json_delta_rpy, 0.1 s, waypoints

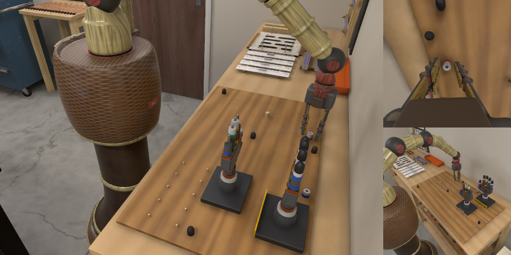R 773 181 43, 0 0 -100, -100 9 0, 34. Base. Camera 783 -794 693, -37 72 -58, 89 46 0

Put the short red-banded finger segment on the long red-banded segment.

{"arm": {"position": {"x": -0.2, "y": -0.7, "z": 0.0}, "rotation": {"roll": 0.2, "pitch": -0.1, "yaw": 0.3}, "grip": 0.11}, "base": {"forward": 0.6, "left": -0.5, "turn_left": 0.0}}
